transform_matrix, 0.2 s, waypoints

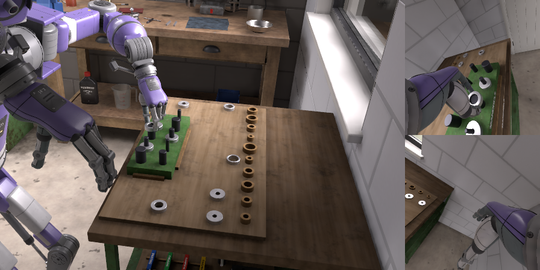R 457 -337 325, 0 0 -100, 100 0 0, 96, tips 15 -12 123, 21 106 124, 4 106 125, -13 107 122. L 383 218 88, 0 0 -100, -71 70 0, 21, tips 15 -22 124, 15 -71 125, 7 -45 63, -10 -43 56. Base. Camera 742 -783 690, -17 84 -51, 97 22 4
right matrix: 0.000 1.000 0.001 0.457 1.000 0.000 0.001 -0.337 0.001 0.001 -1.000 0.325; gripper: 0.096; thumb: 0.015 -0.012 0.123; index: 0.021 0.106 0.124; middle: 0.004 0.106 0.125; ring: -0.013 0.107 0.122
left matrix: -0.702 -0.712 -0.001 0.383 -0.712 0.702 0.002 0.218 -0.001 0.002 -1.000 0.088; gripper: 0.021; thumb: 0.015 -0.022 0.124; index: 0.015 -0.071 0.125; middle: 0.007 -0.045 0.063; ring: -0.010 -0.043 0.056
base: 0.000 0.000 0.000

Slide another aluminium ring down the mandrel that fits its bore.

left matrix: -0.702 -0.712 0.000 0.383 -0.712 0.702 0.002 0.218 -0.001 0.001 -1.000 0.083; gripper: 0.006; thumb: 0.016 -0.040 0.120; index: 0.017 -0.053 0.120; middle: 0.007 -0.044 0.063
